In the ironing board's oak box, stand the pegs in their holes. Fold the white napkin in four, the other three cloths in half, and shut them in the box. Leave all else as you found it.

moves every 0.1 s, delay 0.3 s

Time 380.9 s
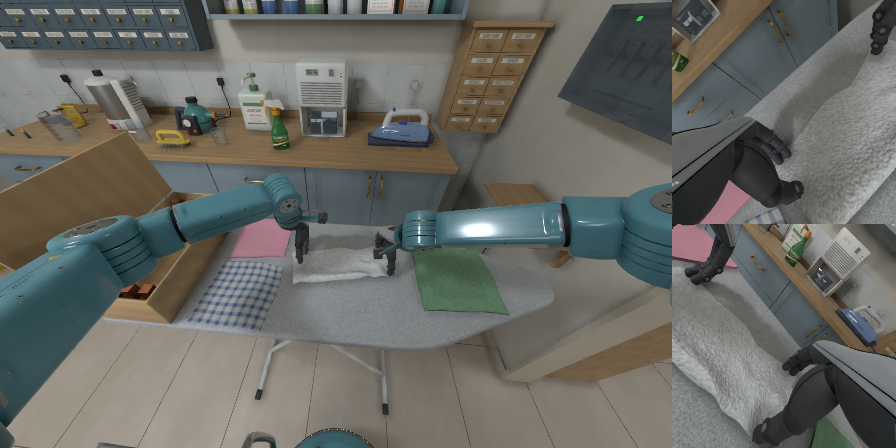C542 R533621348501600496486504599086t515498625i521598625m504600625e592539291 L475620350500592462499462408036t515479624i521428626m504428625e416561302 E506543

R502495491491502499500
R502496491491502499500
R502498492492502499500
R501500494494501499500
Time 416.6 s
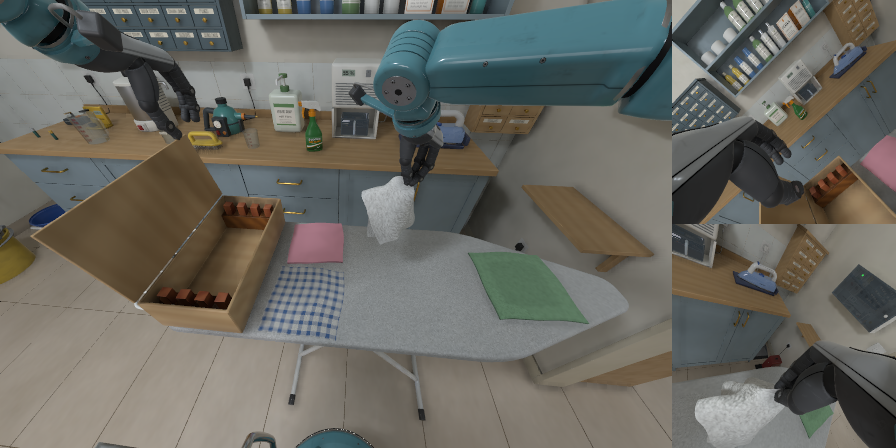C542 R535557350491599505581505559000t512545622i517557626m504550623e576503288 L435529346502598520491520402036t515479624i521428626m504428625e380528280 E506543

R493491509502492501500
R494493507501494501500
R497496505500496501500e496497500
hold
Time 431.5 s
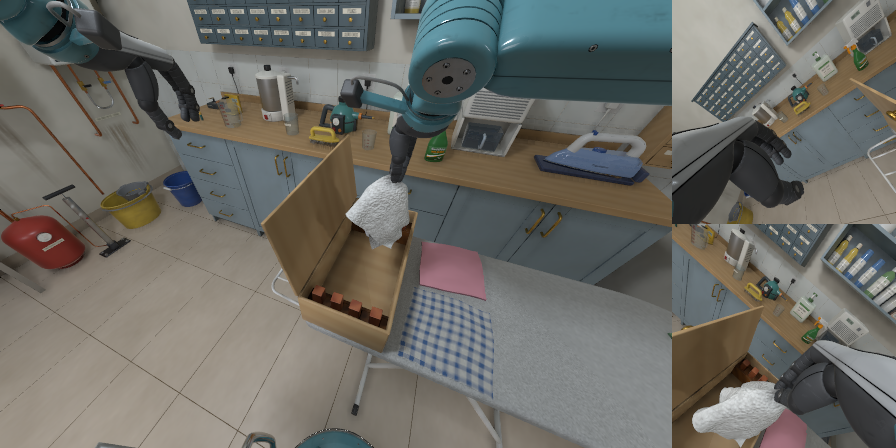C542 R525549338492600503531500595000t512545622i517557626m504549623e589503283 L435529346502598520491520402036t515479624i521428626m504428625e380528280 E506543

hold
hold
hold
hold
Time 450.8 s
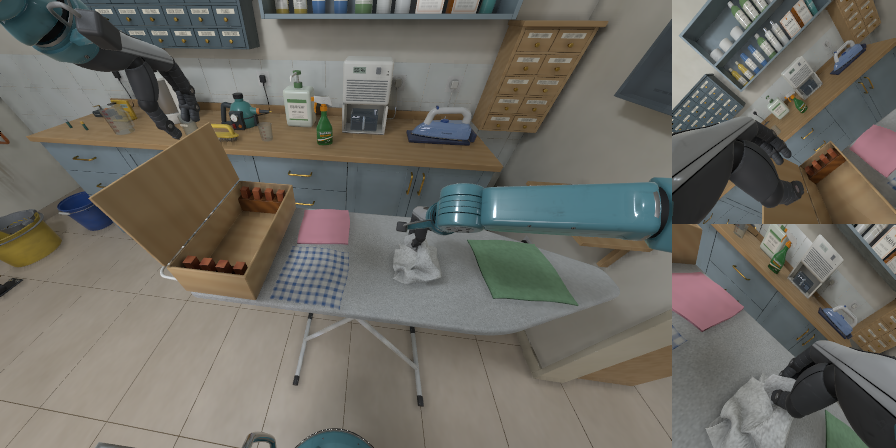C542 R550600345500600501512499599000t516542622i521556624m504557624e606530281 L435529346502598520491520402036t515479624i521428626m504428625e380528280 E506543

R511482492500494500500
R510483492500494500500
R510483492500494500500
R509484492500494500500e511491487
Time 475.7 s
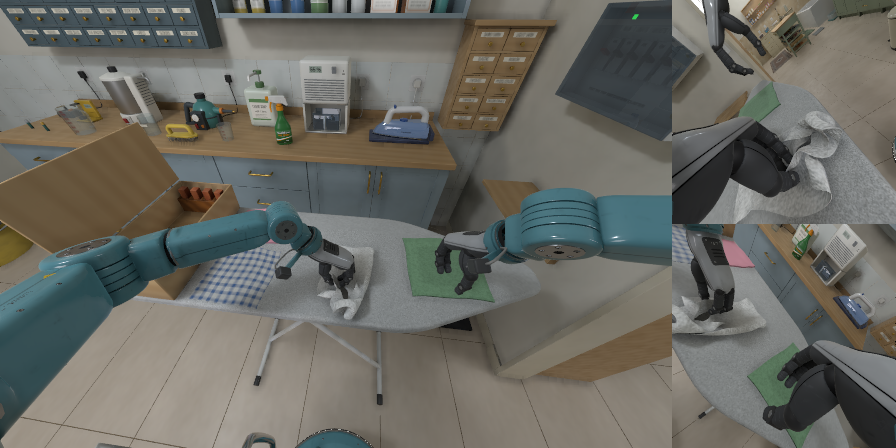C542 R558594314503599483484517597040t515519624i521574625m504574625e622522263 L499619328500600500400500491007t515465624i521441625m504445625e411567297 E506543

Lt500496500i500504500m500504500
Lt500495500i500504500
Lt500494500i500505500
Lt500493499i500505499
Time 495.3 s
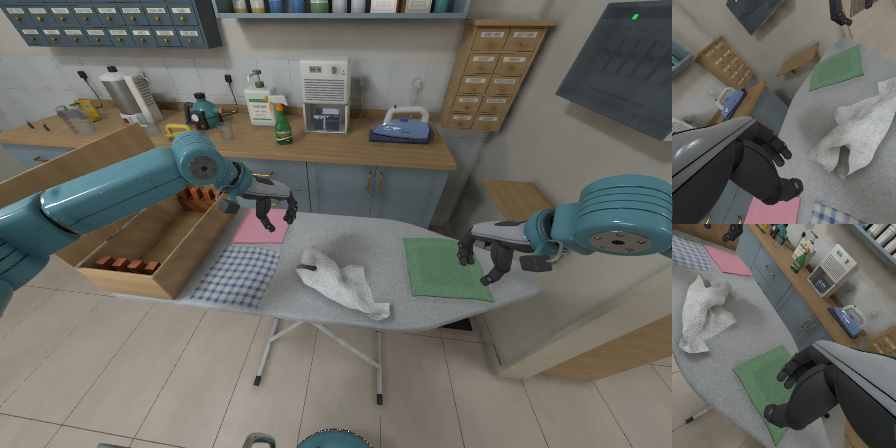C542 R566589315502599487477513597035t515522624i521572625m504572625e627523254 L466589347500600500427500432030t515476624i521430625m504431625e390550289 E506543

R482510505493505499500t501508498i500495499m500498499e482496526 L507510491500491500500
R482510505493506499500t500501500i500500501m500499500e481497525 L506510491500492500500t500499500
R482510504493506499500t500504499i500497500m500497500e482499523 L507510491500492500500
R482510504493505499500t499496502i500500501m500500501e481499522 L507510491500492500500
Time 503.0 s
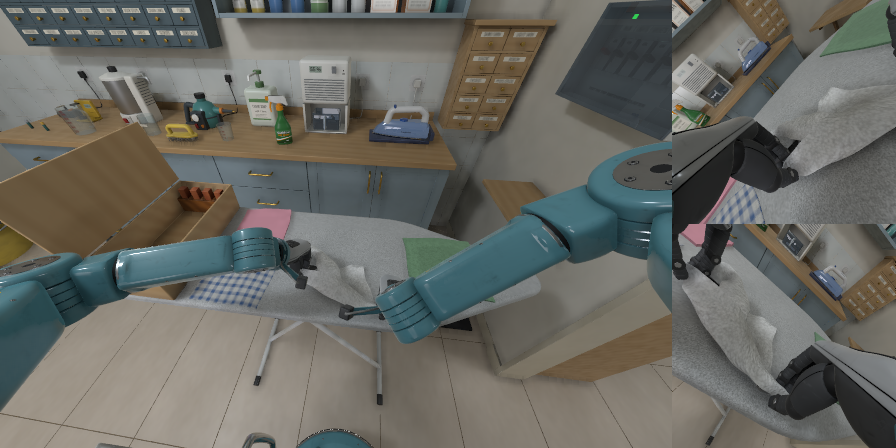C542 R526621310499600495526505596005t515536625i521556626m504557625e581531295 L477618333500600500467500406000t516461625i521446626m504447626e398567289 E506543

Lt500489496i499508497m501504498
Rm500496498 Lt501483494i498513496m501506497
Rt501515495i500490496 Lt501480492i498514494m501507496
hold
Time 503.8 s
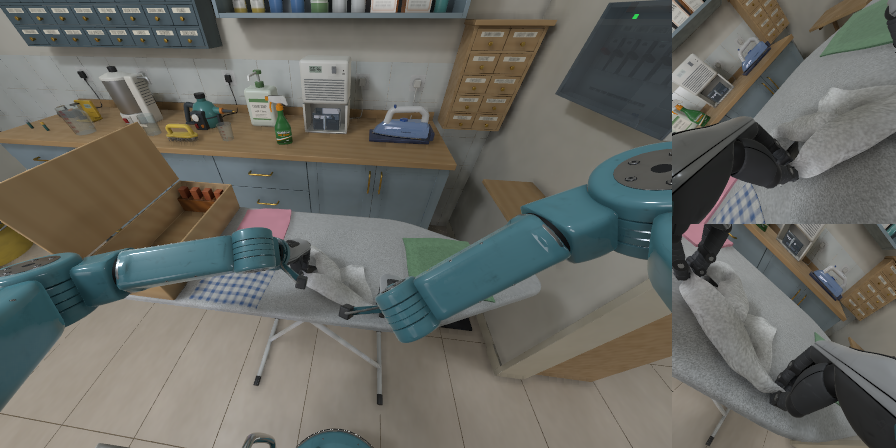C542 R526621310499600495526505596000t516539624i522553625m504554624e581531295 L477618333500600500467500406000t516460625i520448626m504451626e398567289 E506543

Ri499489496
Rm500496498
Rt501516494
hold
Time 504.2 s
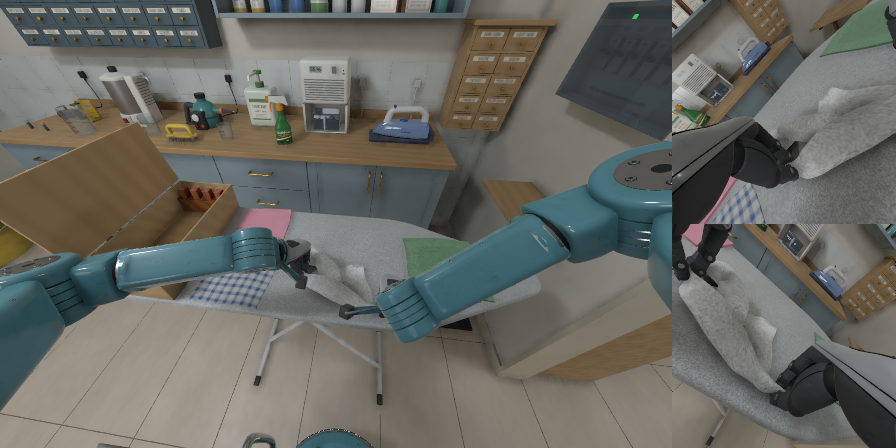C542 R526621310499600495526505596000t515539624i520553626m504554625e581531295 L477618333500600500467500406000t516460625i523449626m504451625e398567289 E506543

Rm500496498
R500498500t502516494 L500498501
R500495501 L500496501
R501490502 L500492502
R501487503500501500500 L500488502
R501485503e500485498 L500486503
R501484504500501500500e501485498 L500486503e500491504
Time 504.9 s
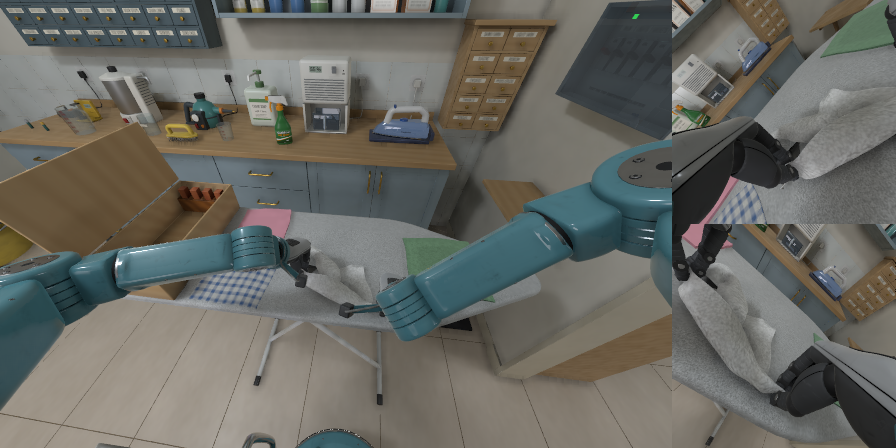C542 R526620310499600495526505596000t515539624i520553626m504553624e581531295 L477617334500600500467500406000t516460625i523449626m505452625e398567289 E506543

R500484504 L500486503e500490504
R501484504500501500500 L501486502500501500500
R501484504500502500500 L501486503
R501483505 L500485505
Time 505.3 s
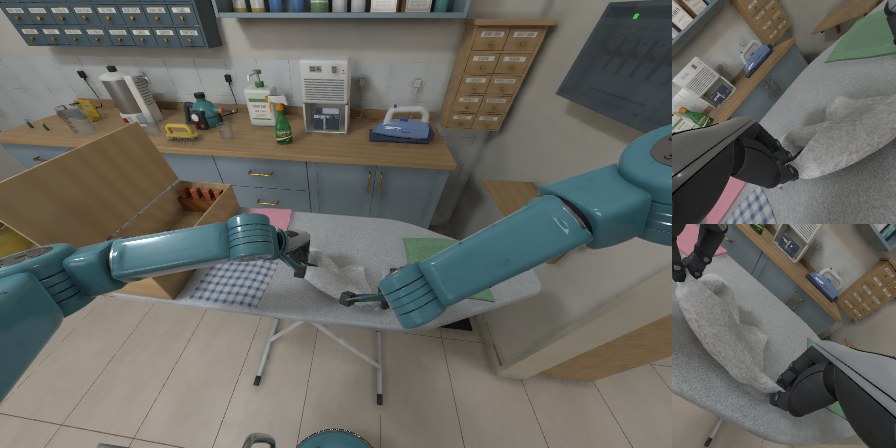C542 R527612312498600495527505596000t515539624i520553626m504553624e582524293 L477610335500600500467500406000t516460625i523449626m505452625e398563291 E506543

R501482507500501500500 L500483507500501500500
R502481509500501500500 L501481509
R503479511500502500500 L502480512500501500500
R503478513500502500500e503485494 L502479515500501500500
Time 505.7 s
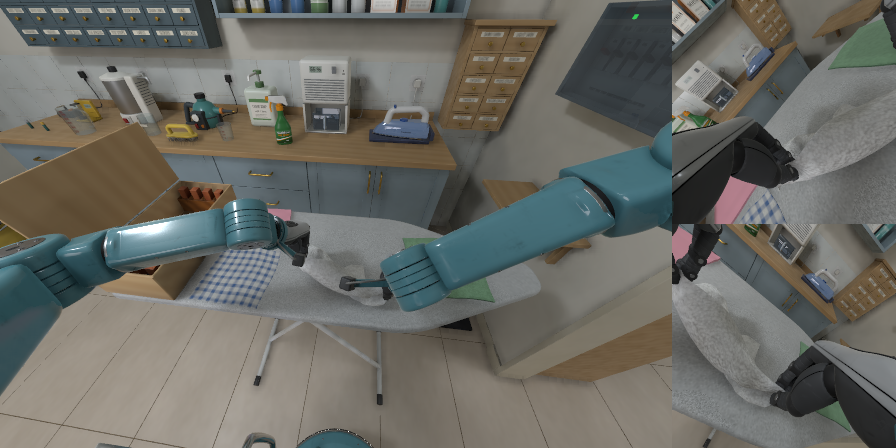C542 R527605314498600495529505596000t515539624i520553626m504553624e584520292 L477604337500600500466500406000t516460625i523449626m505452625e398560292 E506543

R503477514500502500500e501485494 L501479515
R503477514500502500500e503487494 L500478515500501500500
R503477514500503500500e503487494 L501478515500502500500
R503478514 L502479515
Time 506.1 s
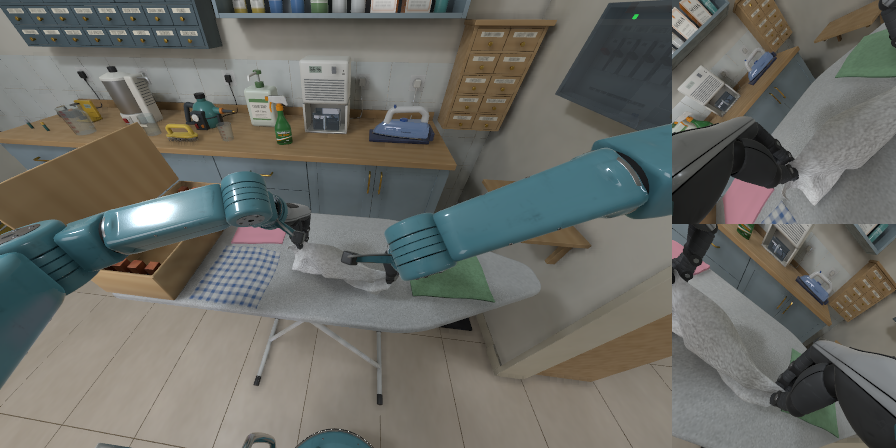C542 R528596320498600495532505595000t515539624i520553626m504553624e586514289 L477595343500600500464500407000t516460625i523449626m505452625e400556295 E506543

R503478513500502500500 L501479515500501500500
R503477513500502500500 L501478515501501500500
R503477512500502500500 L501478514501501500500
R503477511500502500500 L500478512500501500500
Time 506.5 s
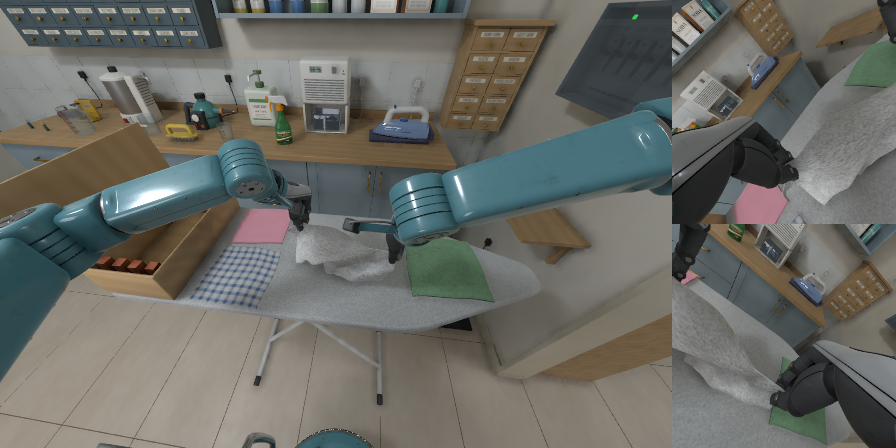C542 R529586325498600495535505594000t515539624i520553626m504553624e587509287 L478586349500600500462500407000t516460625i523449626m505452625e402552298 E506543

R503477509500502500500 L500478510500501500500
R502477508500502499500 L500477509500501500500
R502477506500502499500 L500476508500501500500
R503477506500502500500e499488494 L500477507500501500500e503485503
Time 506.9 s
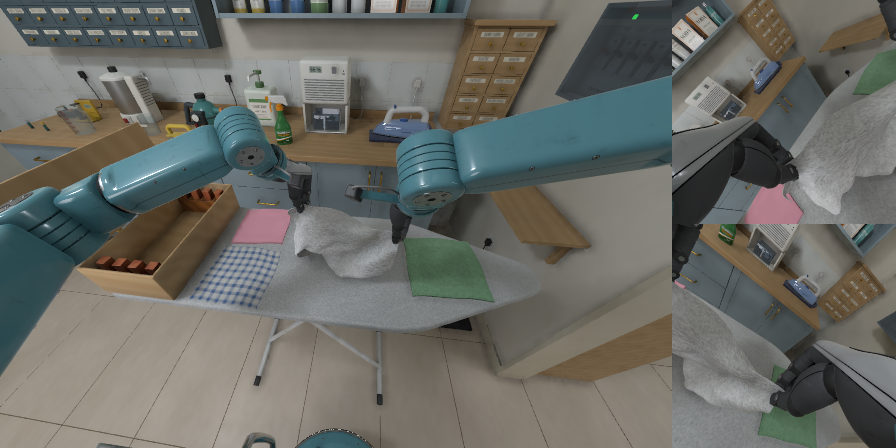C542 R530578330498600495537505593000t515539624i520553626m504553624e588506285 L478578354500600500461500408000t516460625i523449626m505452625e404548300 E506543

R503477506 L500477507
R503478505500501500500 L500477506500501500500
R503478505500502500500 L499478506500501500500
R503480505 L499480507
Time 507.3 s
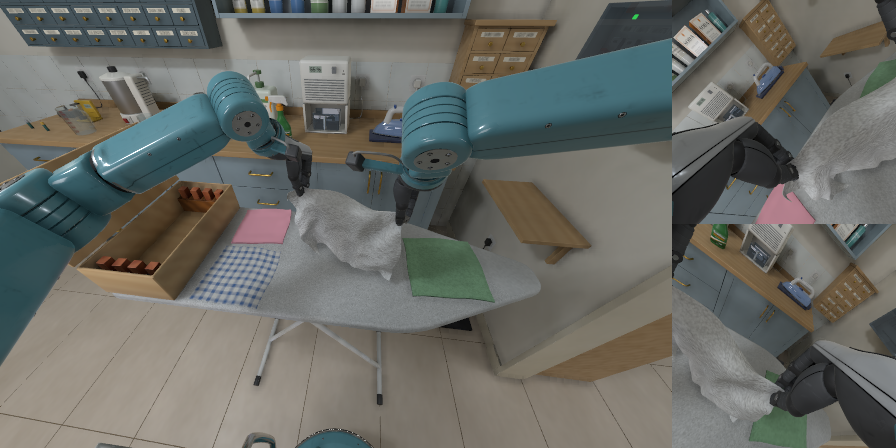C542 R531567333498600495540505592000t515539624i520553626m504553624e588501283 L479567357500600500459500409000t516460625i523449626m505452625e408541302 E506543

R502484504500501499500 L499484506
R502490502 L499490504
R502496501 L498495502
hold
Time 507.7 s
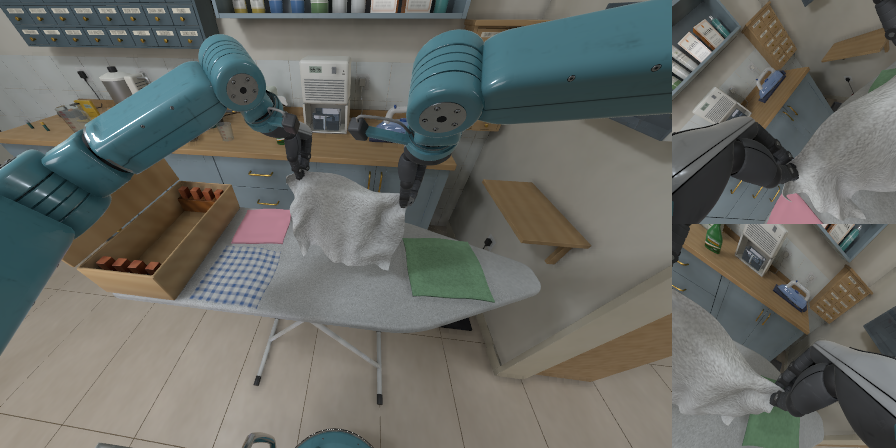C542 R531558335497600495541505591000t515539624i520553626m504553624e587498281 L479558359500600500458500409000t516460625i523449626m505452625e410537303 E506543

R502501500500501500500 L498501501500501500500
hold
hold
hold
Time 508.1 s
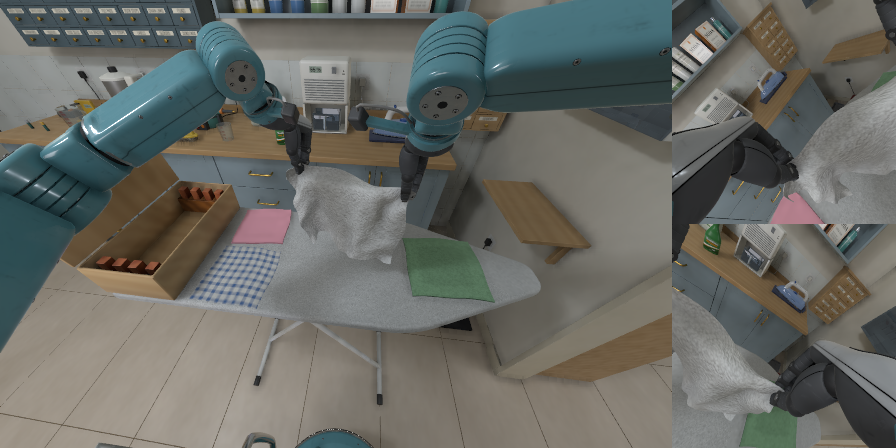C542 R532557335498600495542505591000t515539624i520553626m504553624e587498281 L479557360500600500458500409000t516460625i523449626m505452625e411536304 E506543

hold
hold
hold
hold
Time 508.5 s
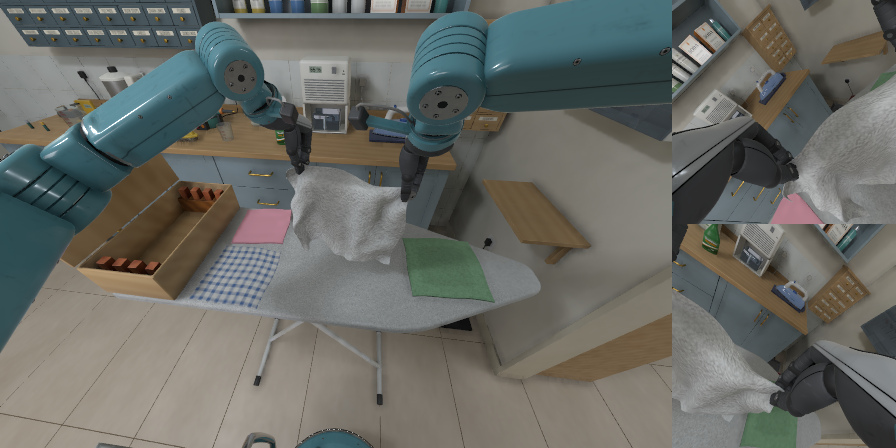C542 R532557335497600495542505591000t515539624i520553626m504553624e587498281 L479557360500600500457500410000t516460625i523449626m505452625e411536304 E506543

hold
hold
hold
hold
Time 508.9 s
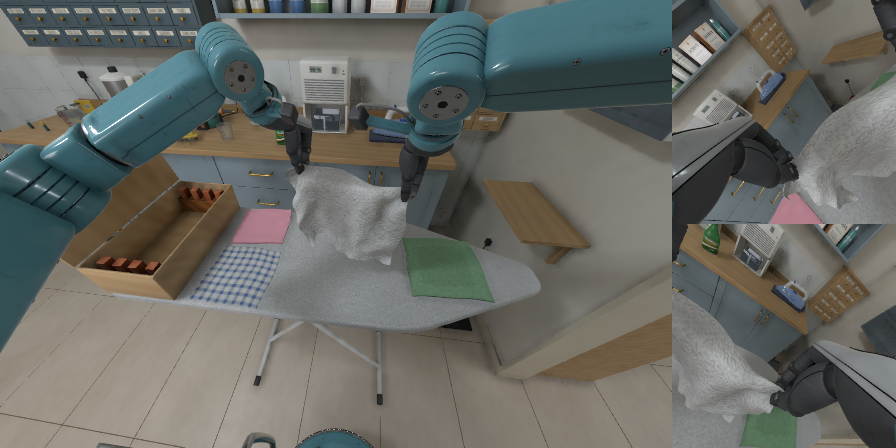C542 R532557335497600495542505591000t515539624i520553626m504553624e587498281 L479557360500600500457500410000t516460625i523449626m505452625e411536304 E506543

hold
hold
hold
hold
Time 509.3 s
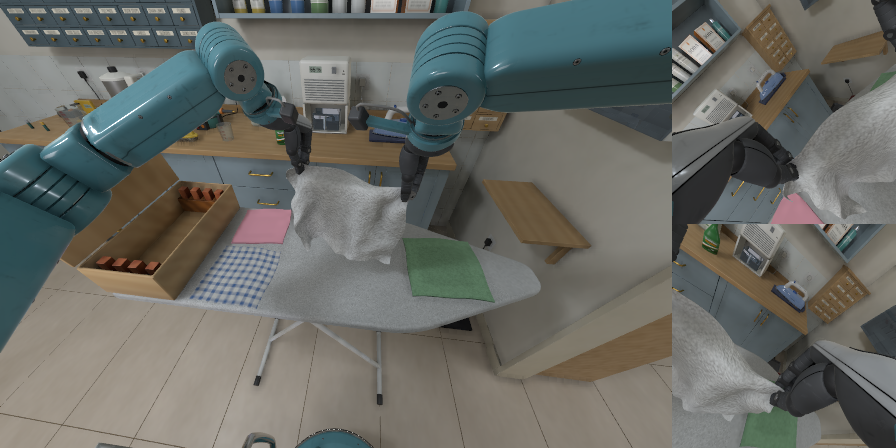C542 R532557335497600495542505591000t515539624i520553626m504553624e587498281 L479557360500600500457500410000t516460625i523449626m505452625e411536304 E506543

hold
hold
hold
hold
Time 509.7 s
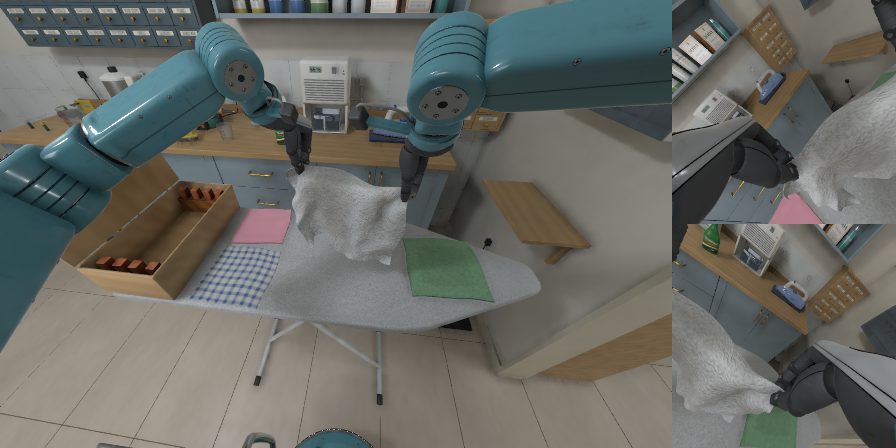C542 R532557335497600495542505591000t515539624i520553626m504553624e587498281 L479557360500600500457500410000t516460625i523449626m505452625e411536304 E506543

hold
hold
hold
hold
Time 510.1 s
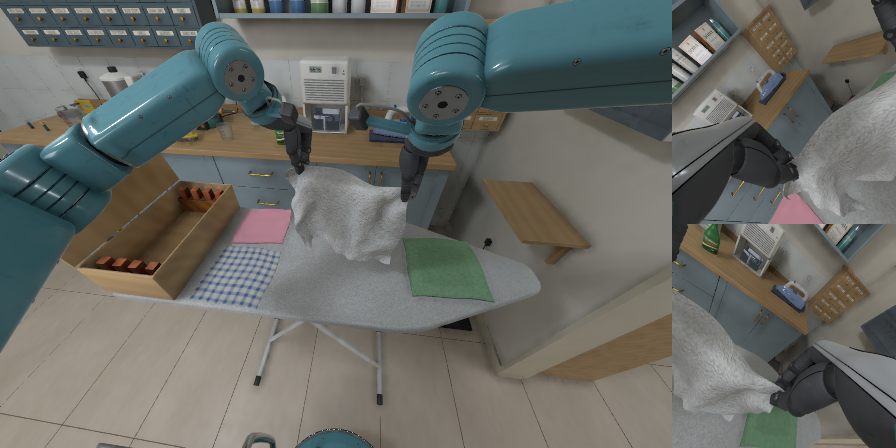C542 R532557335497600495542505591000t515539624i520553626m504553624e587498281 L479557360500600500457500410000t516460625i523449626m505452625e411536304 E506543

hold
hold
hold
hold
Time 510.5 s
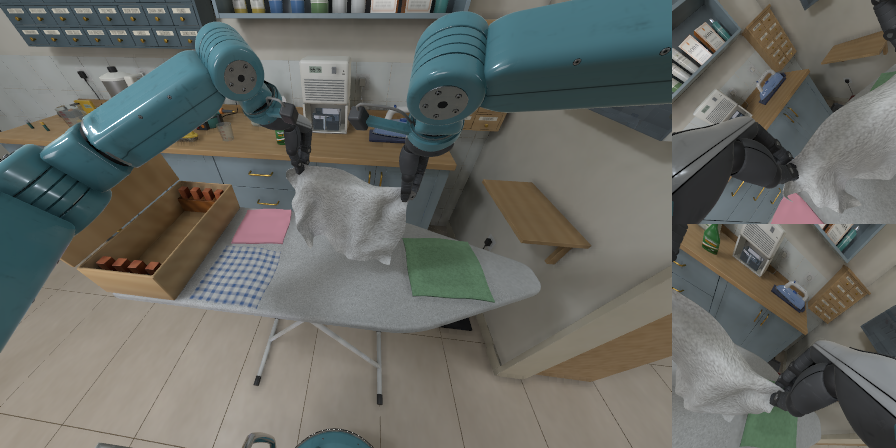C542 R532557335497600495542505591000t515539624i520553626m504553624e587498281 L479557360500600500457500410000t516460625i523449626m505452625e411536304 E506543

hold
hold
hold
R501502498500499500500 L497501496500498501500
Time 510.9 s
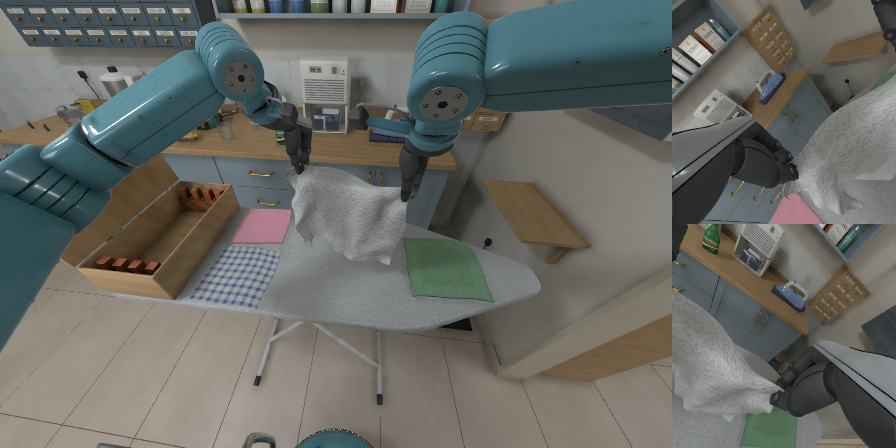C542 R532557335497600495542505591000t515539624i520553626m504553624e587498281 L479557360500600500457500410000t516460625i523449626m505452625e411536304 E506543

R501502495500498500500 L497502491500497501500
R502503491499496500500 L497503483499495501500
R502503487499493500500 L496504476498493501500
R501504485499492500500 L496504472497492501500
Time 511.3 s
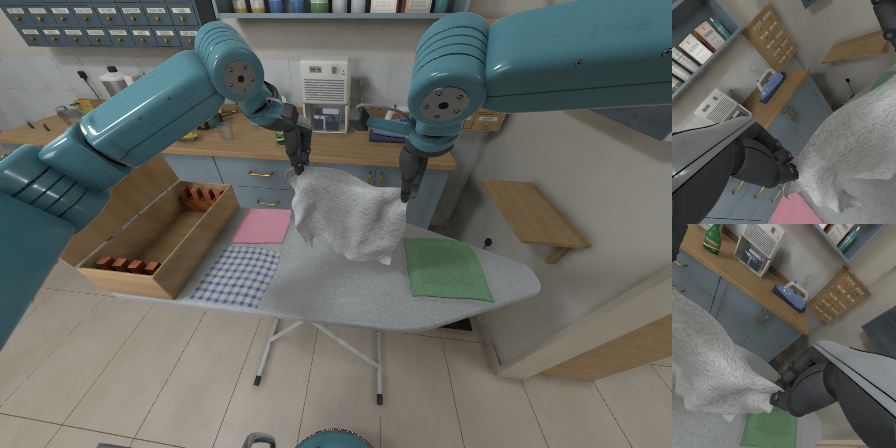C542 R532557335497600495541505591000t515539624i520553626m504553624e588498281 L479557359500600500458500409000t516460625i523449626m505452625e410536303 E506543

R501504485499492500500 L496504470497492500500
R501504485498492500500e509498493 L496504470497492500500
R501503485498492500500e509498493 L496504469497491501500
R501503485499492500500 L496504469497491501500
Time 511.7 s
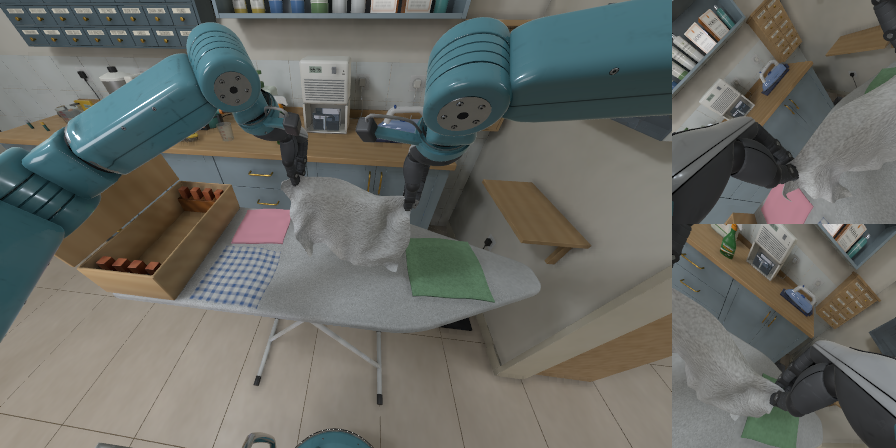C542 R532558329498600494531507595000t515539624i520553626m504553624e592499279 L478558347499600497468497405000t516460625i523449626m505452625e407537302 E506543

R500504485499492500500 L497504470497492501500
R500504485498492500500 L497504470497493501500e496493498
R500504485498493501500 L497504471497493501500e496484497
R500506484498495501500 L497505473497494501500e495482496
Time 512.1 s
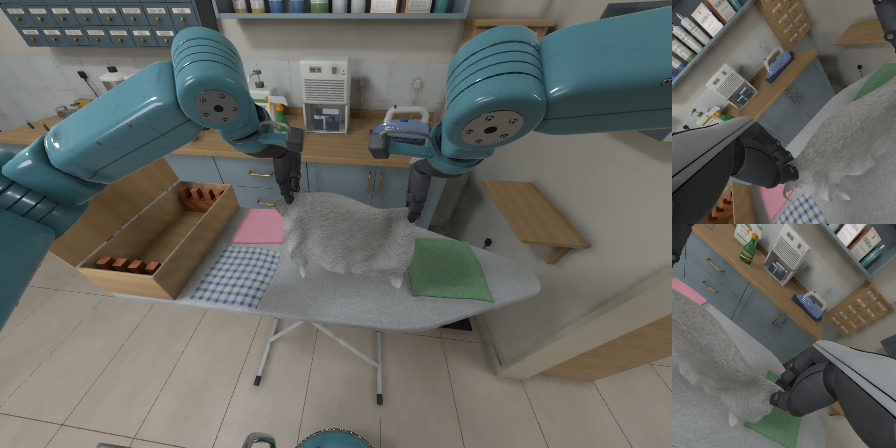C542 R532560323499600492521508597000t515539624i520553626m504553624e595498277 L477560335499600493479493402000t516460625i523449626m505452625e405537301 E506543

R500507483497496501500 L498507475496496501500e494485496
R499509483495498500500 L498509478495498501500
R499511482495499500500 L498511480494499501500
R498512482495500500500 L498511482494500501500e496498498
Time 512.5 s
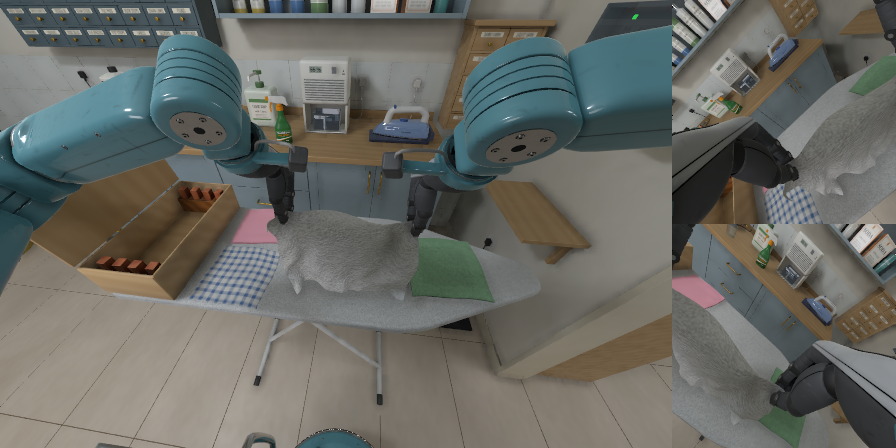C542 R532562316498599489512511599000t515539624i520553626m504553624e599499275 L475561323499599490488490401000t516460625i523449626m505452625e403532300 E506543

R499511482495500501500 L498511482495500500500e494494496
R499511483495500501500 L498511483496500500500e496497497
R499512485496500501500 L499513485496500500500e498503499
R499513491497500500500 L499514491497500501500
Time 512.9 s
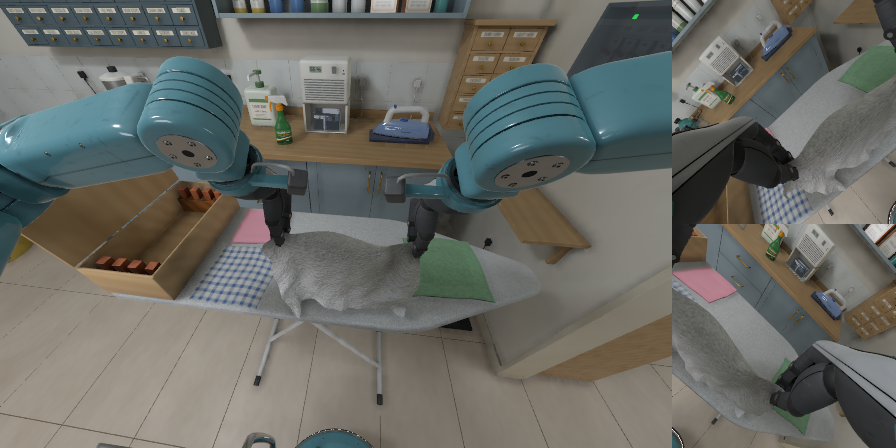C542 R532567308498598481510519598000t515539624i520553626m504553624e600501275 L475567313498598481490481402000t516460625i523449626m505452625e401529298 E506543

R500514497 L499514497
R500515502500500500500 L500514502
R501515505501500500500 L500514506501500499500
R501515508502500500500 L501515508
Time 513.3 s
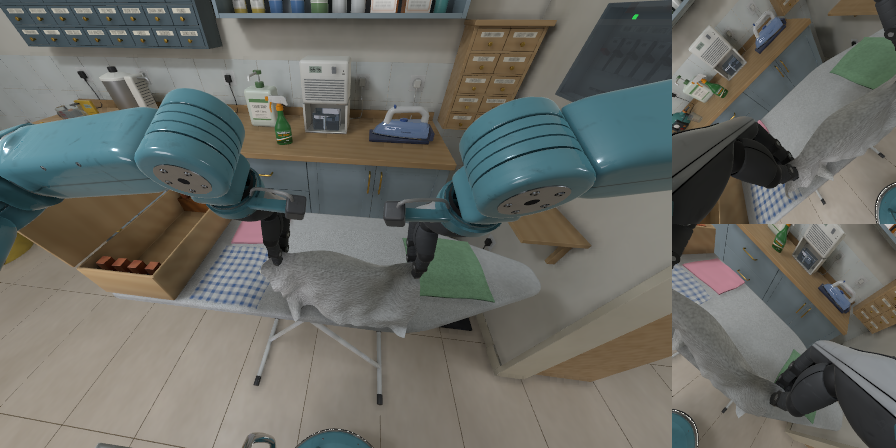C542 R531572303498597477510523597000t515539624i520553626m504553624e600503276 L474572309497597477490477403000t516460625i523449626m505452625e401531298 E506543

R501515510502500500500 L501515509502500500500
R501516512502500500500e496507506 L501516512503500500500
R502516514503500499500 L501516514503500500500
R502517515503500499500 L500517516503500500500
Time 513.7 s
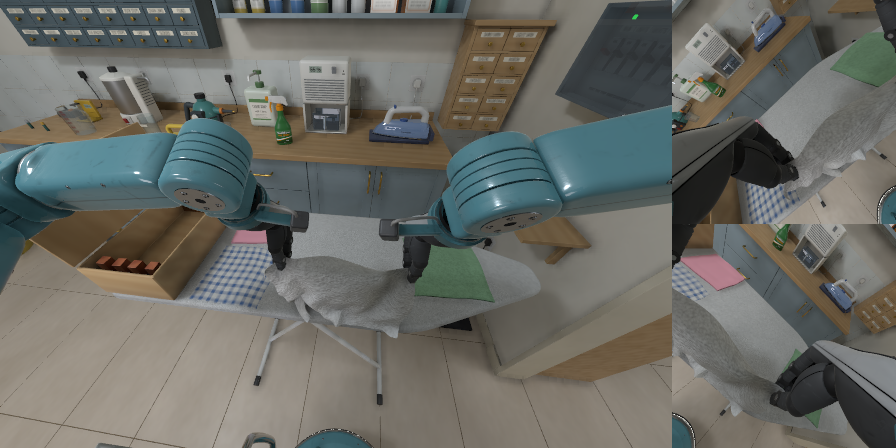C542 R531579306498598479510521597000t515539624i520553626m504553624e600507279 L475578312498598479490479403000t516460625i523449626m505452625e400535298 E506543

R502517516503500500500 L501517517503500499500
R502517517503500500500 L501517517503500499500
R502517518503500500500 L501517517503500500500
R502517517503500500500 L501517517503500500500
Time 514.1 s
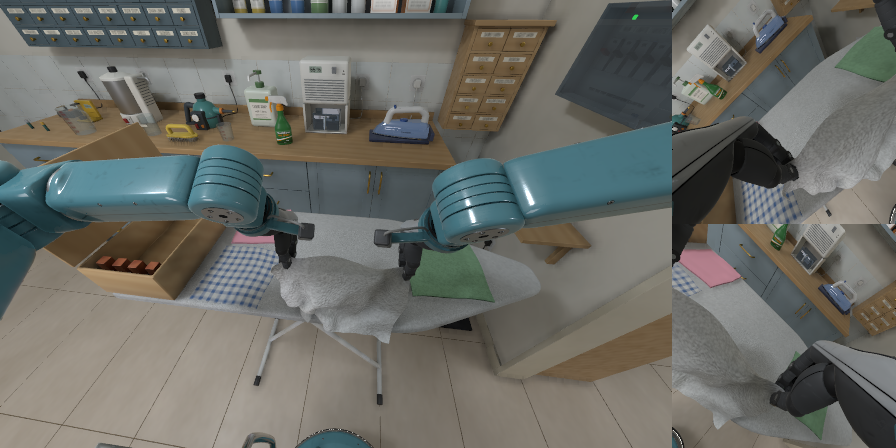C542 R532585312499598482510518598000t515539624i520553626m504553624e599509281 L475585318498598482490482402000t516460625i523449626m505452625e400538298 E506543

R502517517503500500500 L502517518503500499500
R502517517503500499500 L502517518503500499500
R502517517504500499500e495508506 L501517518504500500500
R502517518504500500500 L501518517504500500500
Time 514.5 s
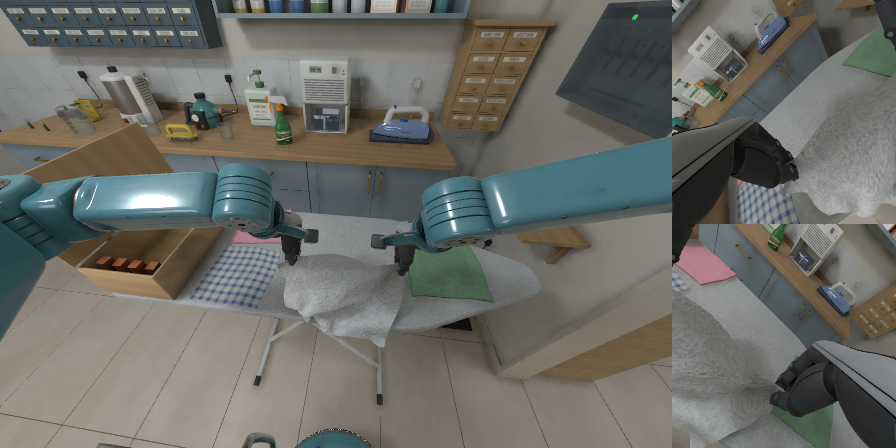C542 R533593320499599487510513599000t515539624i520553626m504553624e598516284 L476593326498599487489487401000t516460625i523449626m505452625e401544298 E506543

R502517517503500500500 L502517517503500499500
R502517517503500500500 L501517517503500499500
R502517516503500500500 L501516517503500499500
R501516516503500500500 L501516516503500500500
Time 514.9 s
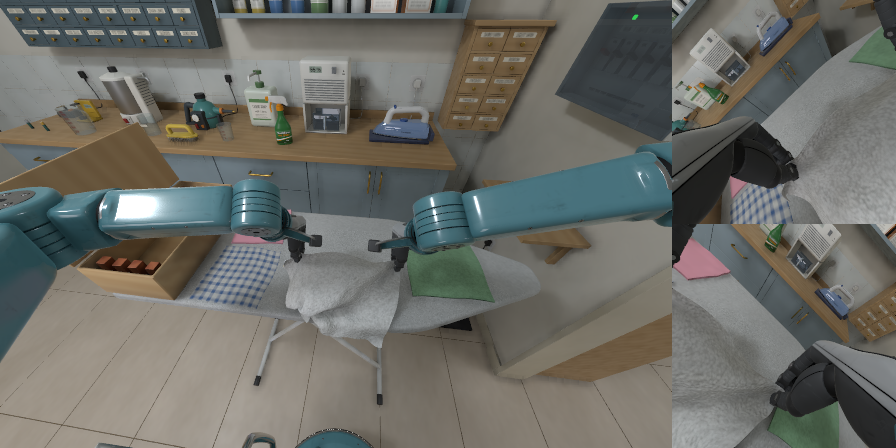C542 R533599327499600491510509599000t515539624i520553626m504553624e596519286 L476599333499600491489491401000t516460625i523449626m505452625e402547299 E506543

R501515516503500500500 L501515515503500500500
R502515515503500500500 L501515515503500499500
R502516515503500500500 L501516515503500499500
R502515515e492509505 L502515515503500500500
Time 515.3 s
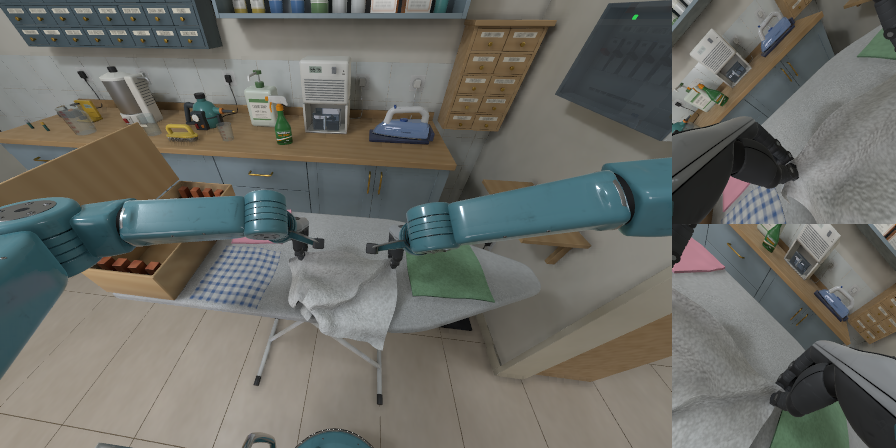C542 R534607335500600495510505599000t515539624i520553626m504553624e594526289 L477607341499600495489495401000t516460625i523449626m505452625e404551299 E506543

R502515514502500500500 L502515514502500500500
R501513513502500500500 L501513513502500499500
R501512511502500500500 L500512512
R501509510 L501510510
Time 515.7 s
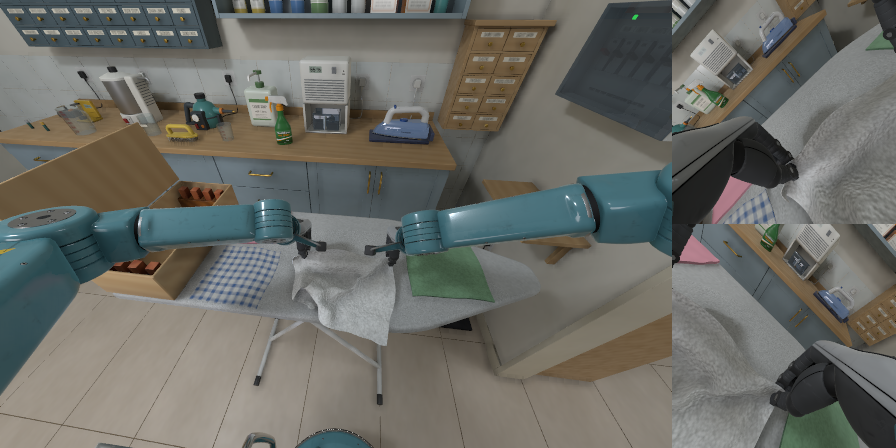C542 R534613341500600498510502599000t515539624i520553626m504553624e592529290 L478613346499600498489498401000t516460625i523449626m505452625e405554299 E506543

R501508508 L501508508
R501506505 L500505505501500500500
R501503503 L500503503
hold
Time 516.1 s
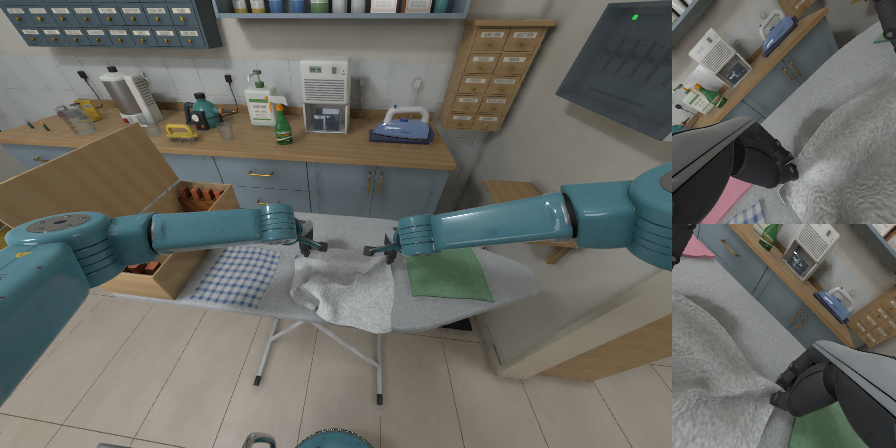C542 R535618346500600500510500599000t515539624i520553626m504553624e589534292 L478618352500600499489499401000t516460625i523449626m505452625e408557299 E506543

R500501501
hold
R500500500
hold
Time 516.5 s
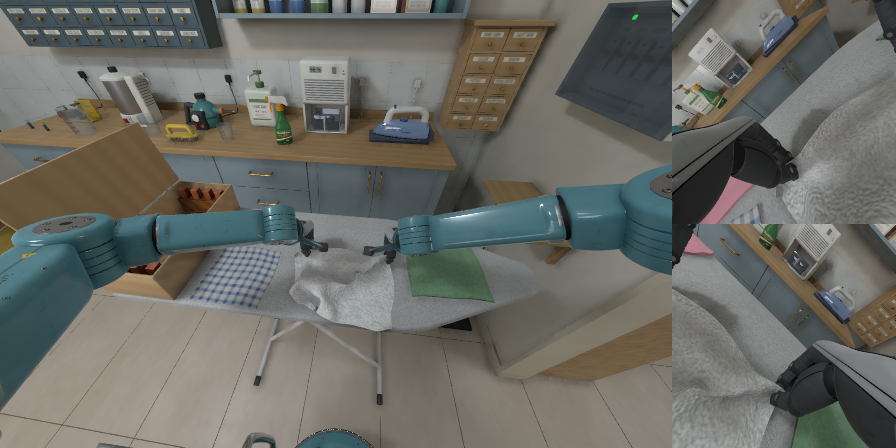C542 R535619347500600500510500599000t515539624i520553626m504553624e589534292 L478619352500600500489500401000t516460625i523449626m505452625e408558300 E506543

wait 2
Lt500489495i498506497m500499499
Lt499504498i499492500m499487500
Lt499514499i499488499m500481501
Lt500517500i499480500m500484500
Li499486500m500489501
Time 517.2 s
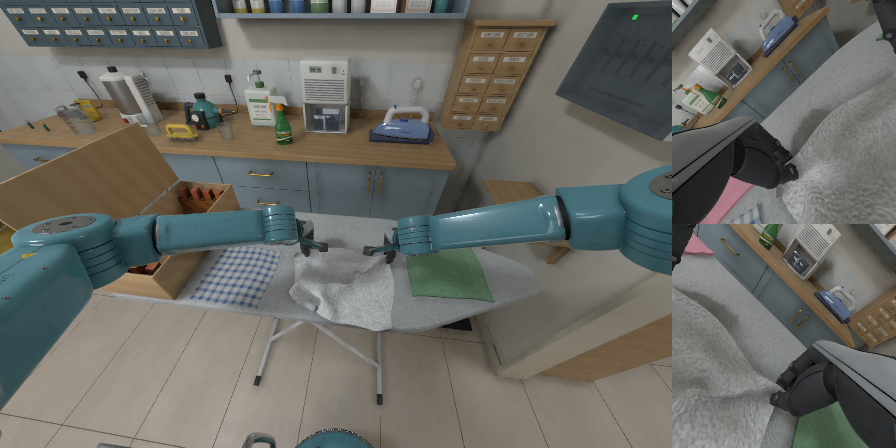C542 R535619347500600500510500599000t515539624i520553626m504553624e589534292 L478619352500600500489500401000t515460624i522447626m504449624e408558300 E506543

Lt500506500i500493500m500495500
Lt500501500
hold
hold
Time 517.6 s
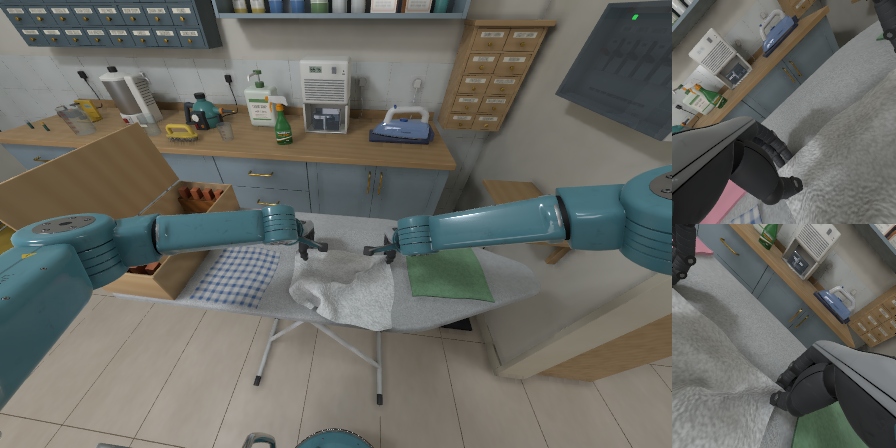C542 R535619347500600500510500599000t515539624i520553626m504553624e589534292 L478619352500600500489500401030t515475624i521430626m504432625e408558300 E506543

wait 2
L500497501
L500494501
L500488501
L500483500
L500480500
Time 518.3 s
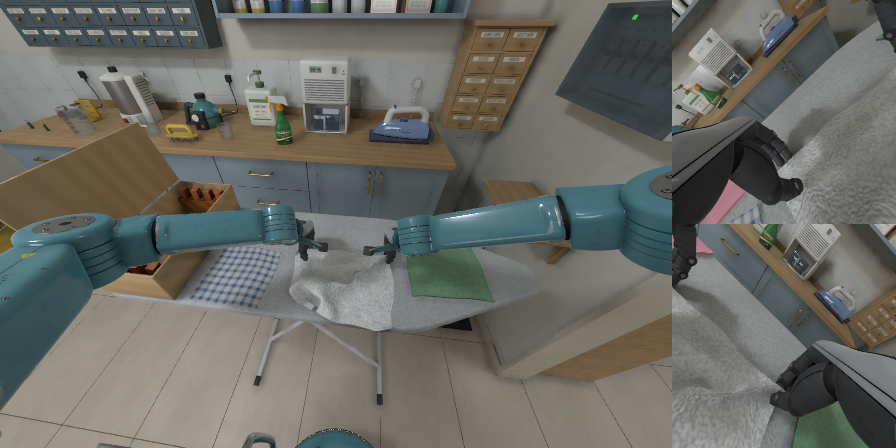C542 R535619347500600500510500599000t515539624i520553626m504553624e589534292 L478619352500600500489500401031t515476624i521430625m504431625e408558300 E506543

L500481498499501500500
L499484493498502501500
L498486488498504501500e493489499
L497490483498506501500e490490497
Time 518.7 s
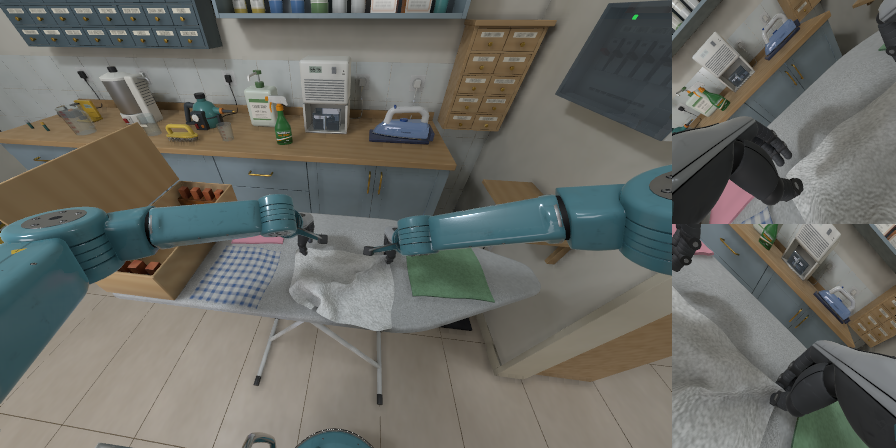C542 R535619347500600500510500599000t515539624i520553626m504553624e589534292 L478611353500600500489500401030t515476624i521430625m504431625e407554300 E506543

L497491479497507501500e487493495
L497493477497507501500e488494495
L496492477497507500500
L497492477497508501500
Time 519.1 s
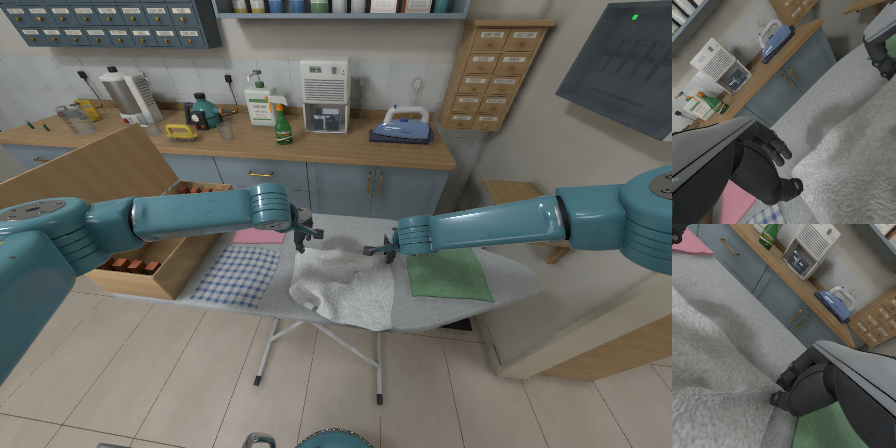C542 R535619347500600500510500599000t515539624i520553626m504553624e589534292 L477606348499600498484498401030t515476624i521430625m504431625e405551299 E506543

L497493476496508501500
L497493477496507501500
L497493477496507501500
L496493478497507501500
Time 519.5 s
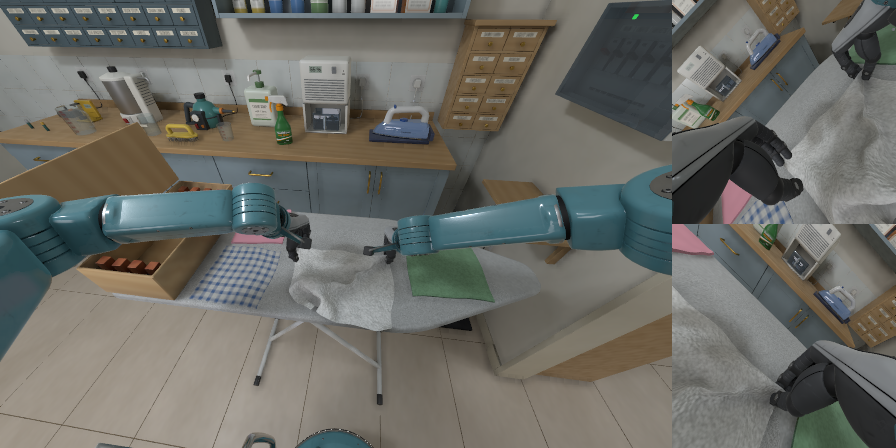C542 R535619346500600500510500599000t515539624i520553626m504553624e589534292 L476603338498600494473494404030t515476624i521430625m504431625e400548297 E506543

L497493479497507501500
L498495484498505501500
L499497490498503500500
hold
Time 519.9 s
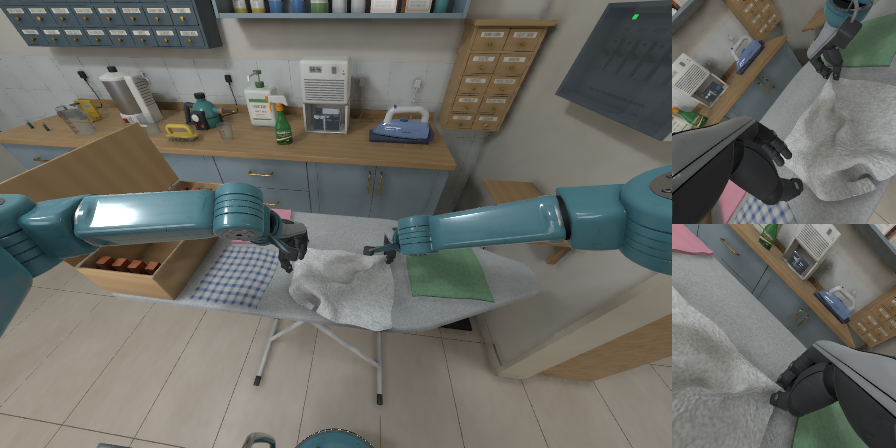C542 R535619346500600500510500599000t515539624i520553626m504553624e589534292 L474599327495599489462488408030t515476624i521430625m504431625e395546294 E506543

L500499499
L500500500
L500500500
hold
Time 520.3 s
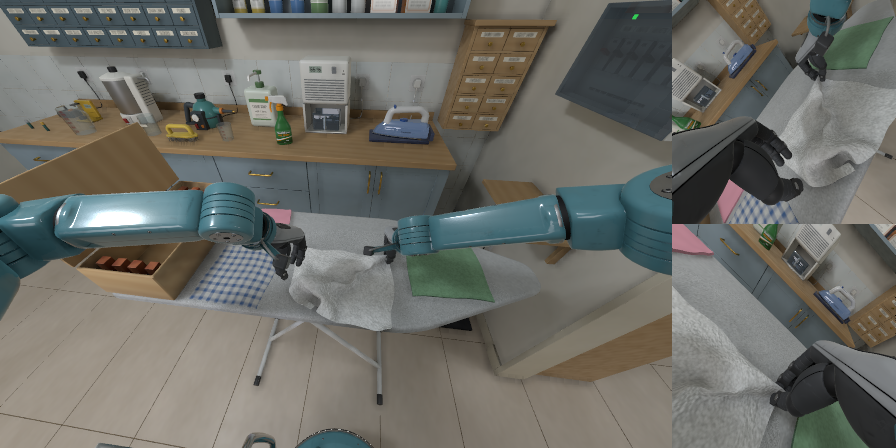C542 R535619346500600500510500599000t515539624i520553626m504553624e589534292 L474598323494599487458486410030t515476624i521430625m504431625e394546293 E506543

L501501499500499500500
L502502497501496500500t500501500
L504505494502492500500
L506507492502489500500m500499500
L507507491502488500500e512504508
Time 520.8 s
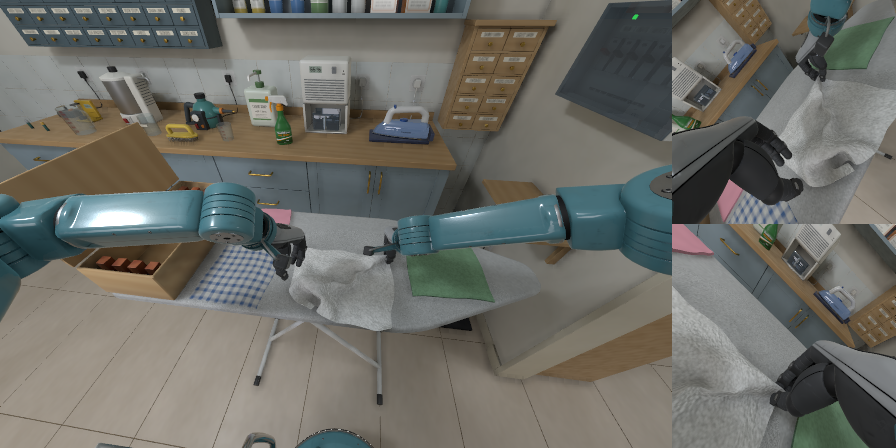C542 R535619346500600500510500599000t515539624i520553626m504553624e589534292 L474598322495599487460486410031t515476624i521430625m504431625e394546293 E506543

L507507490502487500500i500499500
L507508490502487499500
L507509489502486499500t500501500m500499500
L507508489502486500500
